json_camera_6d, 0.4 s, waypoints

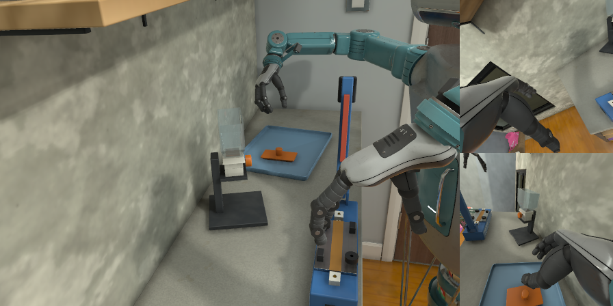R 146 -148 1220, 36 93 2, -81 32 -50, 46, tips 15 17 125, 21 77 125, 4 77 125. L 168 90 468, 7 89 45, 100 -5 -5, 96, tips 15 12 123, 21 -106 124, 4 -106 125. Base. Camera 619, -7 -89 -45
{"right": {"position": [0.146, -0.148, 1.220], "rotation": [0.471, -0.162, -0.867, -0.807, 0.318, -0.497], "gripper": 0.046, "thumb": [0.015, 0.017, 0.125], "index": [0.021, 0.077, 0.125], "middle": [0.004, 0.077, 0.125]}, "left": {"position": [0.168, 0.090, 0.468], "rotation": [0.024, -0.453, 0.891, 0.997, -0.054, -0.055], "gripper": 0.096, "thumb": [0.015, 0.012, 0.123], "index": [0.021, -0.106, 0.124], "middle": [0.004, -0.106, 0.125]}, "base": [0.000, 0.000, 0.000]}

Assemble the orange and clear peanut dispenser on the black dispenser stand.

{"right": {"position": [0.161, -0.033, 1.286], "rotation": [0.702, -0.287, -0.652, -0.518, 0.422, -0.744], "gripper": 0.046, "thumb": [0.016, 0.016, 0.125], "index": [0.021, 0.076, 0.125], "middle": [0.004, 0.077, 0.125]}, "left": {"position": [0.168, 0.090, 0.468], "rotation": [0.024, -0.453, 0.891, 0.997, -0.054, -0.055], "gripper": 0.096, "thumb": [0.015, 0.012, 0.123], "index": [0.021, -0.106, 0.124], "middle": [0.004, -0.106, 0.125]}, "base": [0.000, 0.000, 0.000]}
